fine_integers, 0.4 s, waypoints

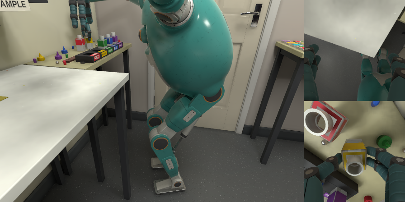R 505 -408 870, 0 -1 -100, 48 -88 0, 39, tips 0 -28 146, 12 28 147, -12 28 147. L 357 240 1015, 0 0 -100, 0 -100 0, 126, tips 0 75 145, 12 -74 147, -12 -74 147. Base. Camera 210 879 1056, -9 -88 -46, -100 10 1
50505,-40818,86997,30386,7823,-84,3870,0,-2814,14569,1151,2776,14695,-1151,2756,14700,35750,24002,101531,31414,25,-3,12610,0,7515,14544,1152,-7405,14655,-1152,-7405,14655,0,0,0

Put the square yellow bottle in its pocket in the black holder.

50506,-40814,89789,30388,7824,-76,2294,0,-1558,14240,1151,1892,14403,-1151,1710,14467,35750,23997,101532,31414,26,-4,12610,0,7515,14544,1151,-7405,14655,-1152,-7405,14655,0,-7,1
